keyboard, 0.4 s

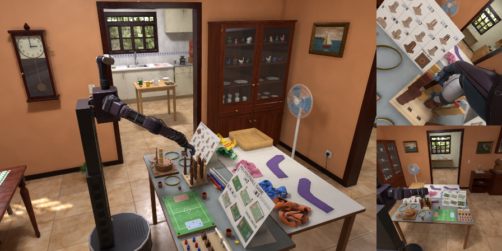R -6 926 1669, -1 100 0, 88 1 48, 27, tips 13 19 104, 19 59 105, 5 59 105, -9 34 56, -18 33 50. Base. Camera 1127, -1 38 93, 100 2 0

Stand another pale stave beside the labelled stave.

> d22 f16 s8 e1 x1
